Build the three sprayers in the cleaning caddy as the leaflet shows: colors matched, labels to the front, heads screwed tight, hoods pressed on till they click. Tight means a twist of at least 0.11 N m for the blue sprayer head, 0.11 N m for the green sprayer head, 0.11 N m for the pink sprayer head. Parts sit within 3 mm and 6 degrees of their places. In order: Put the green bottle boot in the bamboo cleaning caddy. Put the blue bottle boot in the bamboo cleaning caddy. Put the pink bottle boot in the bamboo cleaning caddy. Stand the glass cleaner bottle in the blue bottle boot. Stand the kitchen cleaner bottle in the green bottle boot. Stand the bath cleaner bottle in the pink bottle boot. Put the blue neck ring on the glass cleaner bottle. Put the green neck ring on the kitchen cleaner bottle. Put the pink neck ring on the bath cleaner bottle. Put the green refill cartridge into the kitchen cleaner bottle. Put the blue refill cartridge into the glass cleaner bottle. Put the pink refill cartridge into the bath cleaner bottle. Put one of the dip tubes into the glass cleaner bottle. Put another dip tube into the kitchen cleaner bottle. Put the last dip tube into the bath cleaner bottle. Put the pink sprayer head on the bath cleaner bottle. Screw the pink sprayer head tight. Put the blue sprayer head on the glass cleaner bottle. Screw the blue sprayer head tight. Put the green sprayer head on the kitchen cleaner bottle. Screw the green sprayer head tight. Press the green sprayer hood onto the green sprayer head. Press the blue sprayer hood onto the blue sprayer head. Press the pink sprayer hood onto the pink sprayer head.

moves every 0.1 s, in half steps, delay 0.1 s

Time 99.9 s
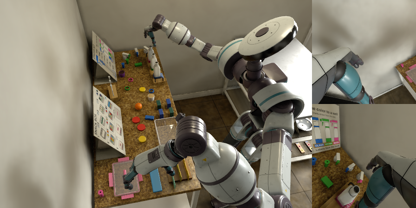C547 R483793703502600503446498584085t521486652i522630652m509554594e595781640 L492693344500600500598500521119t521514652i530370654m506370654e592719323

R501486443t500513501i500485501
R503496409498500500500t500512500i500488500
R505514385t500511500i500489500e518534479
R505530373498500500500t500511500i500490497e520540475
R504534369t500509498i500490491e517542472
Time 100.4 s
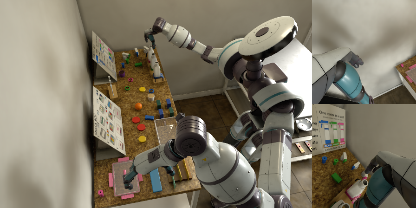C547 R483793686501600503446498584057t522504653i522609654m509554593e598786637 L492693344500600500598500521119t521514652i530370654m506370654e593719323

R504542367496500499500t501510492i502490486e511542469
R504542367t502511484i501496492e507540469
R504542369496502499500t502510484i501496492e503538468
R506546369t500506496i501496496e502538466
R504550371496500499500t500502495i501497495e500538464
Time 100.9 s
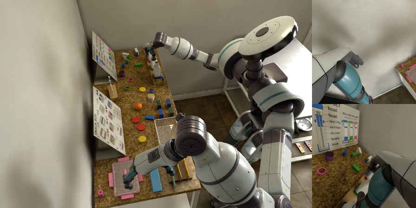C547 R484803653501600502447499585033t524521639i523596641m509554593e602797629 L492693344500600500598500521119t521514652i530370654m506370654e593719323

R505558375t500500497e500540462
R506572383496500497500e503542460
R504578393t501499499e505542456
R503584413496500499500t500500499e511538457
R503588434e519534461
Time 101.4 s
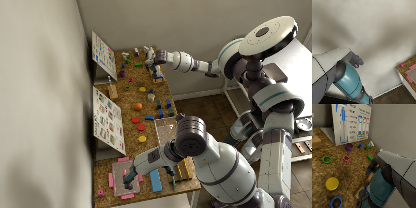C547 R485818622501600501447500585030t524523634i524593636m509554593e603807619 L492693344500600500598500521119t521514652i530370654m506370654e593719323

R503584458e521528469
R500574476e520520477
R500560488t500500501
R499542494
R500524498
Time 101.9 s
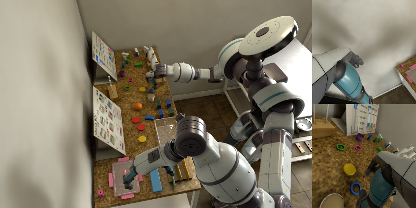C547 R485838611501600499447501585030t524523634i524593636m509554593e607814612 L492693344500600500598500521119t521514652i530370654m506370654e593719323

hold
hold
hold
hold
R502506500
R502510500
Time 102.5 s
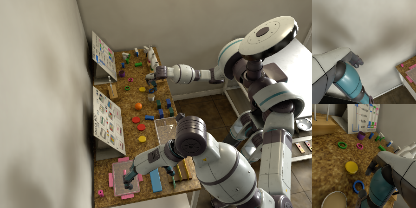C547 R485841611501600499447501585030t524523635i524593636m509554593e608814611 L492693344500600500598500521119t521514652i530370654m506370654e593719323

R500512500
R500510500
R500512500
R502512500
R500512500
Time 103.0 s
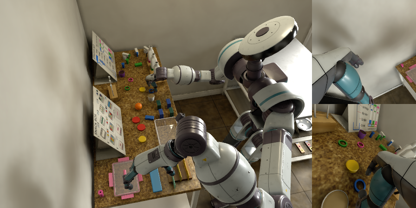C547 R485844611501600499447501585030t524523635i524593636m509554593e609815610 L492693344500600500598500521119t521514652i530370654m506370654e593719323

R500512500
R500512500
R500512500
R500512500
R500512500
